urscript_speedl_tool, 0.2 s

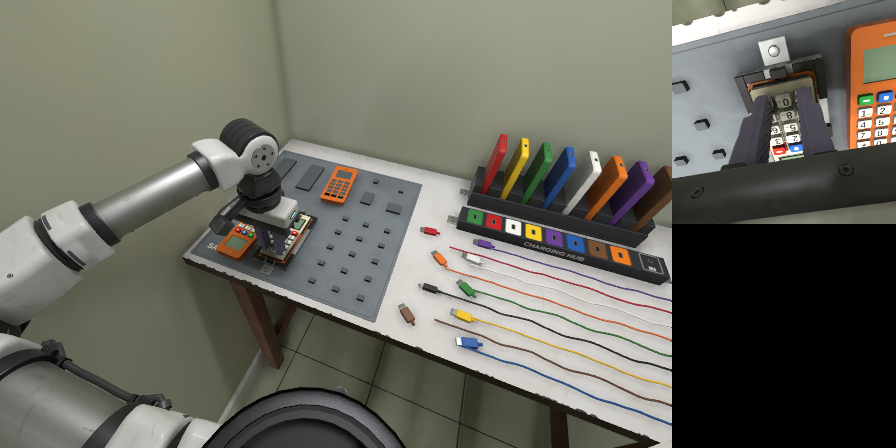R -123 475 380, 0 100 0, -92 0 38, 22. Base. Camera 514, 0 74 68, 100 0 0

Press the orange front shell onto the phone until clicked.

speedl(in_tool([0.001, 0.000, -0.016, 0.00, 0.00, 0.00]), a=5)
rq_move(110)
set_base([0.000, 0.000, 0.00])
